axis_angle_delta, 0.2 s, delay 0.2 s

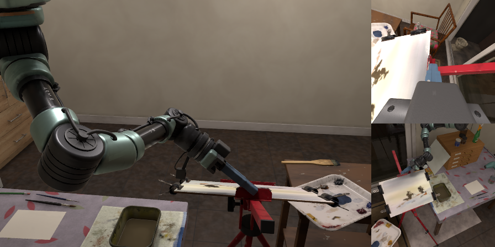R 547 23 1078, 80 -17 -58, -3 -97 23, 0. Camera 470 -605 1545, -11 89 -43, 99 12 -1

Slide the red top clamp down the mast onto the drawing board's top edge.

position: -2.9 -1.7 1.0; rotation: -0.12 -0.35 0.93 6.4; gripper: 3.0
